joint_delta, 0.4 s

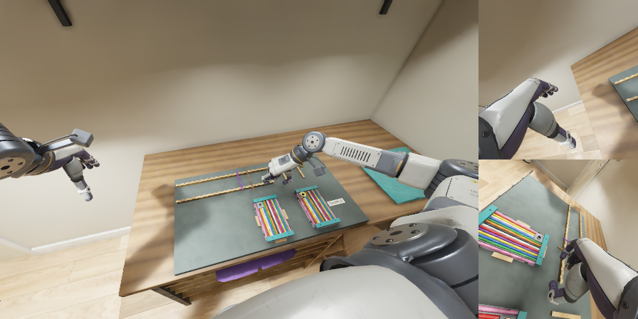R joints 20 75 -36 105 104 -56 -58, 437 -342 872, 0 0 -100, 36 93 0, 31, tips 16 15 112, 16 78 111, 7 44 74, -10 40 66, -21 39 60. L joints 89 55 -80 118 61 -82 64, 545 201 1069, 0 0 -100, -100 0 0, 96, tips 15 12 123, 21 -106 124, 4 -106 125, -13 -107 122, -28 -104 102. Torso joints 717. Base. Camera 123 -34 1430, 64 -30 -71, -42 -91 0

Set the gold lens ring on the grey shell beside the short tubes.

R480524531378556530495487t500508495i501490496m500500500r500501499l499500500 L500499500500499500500500 B500500500
